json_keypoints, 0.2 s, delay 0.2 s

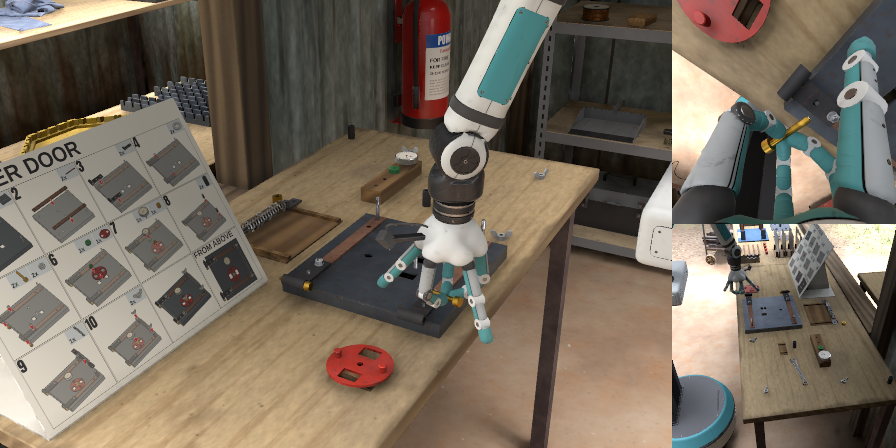R 424 205 70, 5 -3 -100, -24 -97 1, 5, tips 0 -10 132, 100 -33 140, 7 8 132, -7 9 132, -98 -32 142. Base. Camera 24 1144 704, 48 -76 -44, -85 -52 -3
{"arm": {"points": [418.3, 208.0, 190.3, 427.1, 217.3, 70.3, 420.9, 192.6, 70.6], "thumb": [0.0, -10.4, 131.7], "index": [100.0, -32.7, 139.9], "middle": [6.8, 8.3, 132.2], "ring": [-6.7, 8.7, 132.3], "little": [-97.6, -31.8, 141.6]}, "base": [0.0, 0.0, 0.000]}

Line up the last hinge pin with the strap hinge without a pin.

{"arm": {"points": [401.9, 236.2, 156.6, 411.4, 242.7, 36.7, 405.4, 223.7, 36.9], "thumb": [0.0, -3.5, 125.9], "index": [100.5, -32.9, 139.8], "middle": [0.9, 3.3, 127.1], "ring": [-1.9, 3.1, 127.0], "little": [-99.6, -32.5, 140.6]}, "base": [-0.1, 0.0, 0.000]}
